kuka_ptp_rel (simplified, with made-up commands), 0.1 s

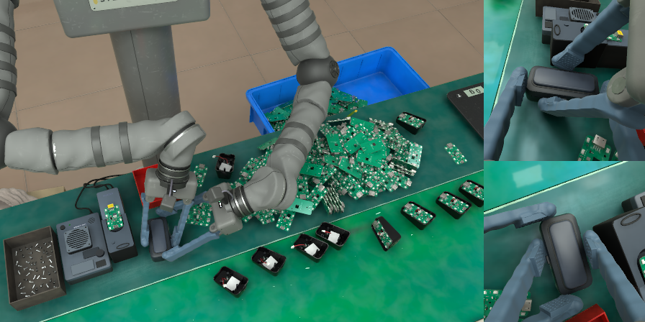R joints 61 13 -92 101 86 -132 -40, 481 -38 28, 37 -30 -88, -13 -95 27, 48. L joints 26 28 -44 89 -102 67 -91, 477 -21 35, -1 -91 -42, -100 1 0, 90. Camera 940 1 940, -55 16 -82, 24 97 3

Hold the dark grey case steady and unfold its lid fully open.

R: PTP_REL {A1 -0.35, A2 1.00, A3 0.77, A4 1.06, A5 -1.13, A6 1.52, A7 -0.94}
R: GRIP(36.2)
L: GRIP(89.0)
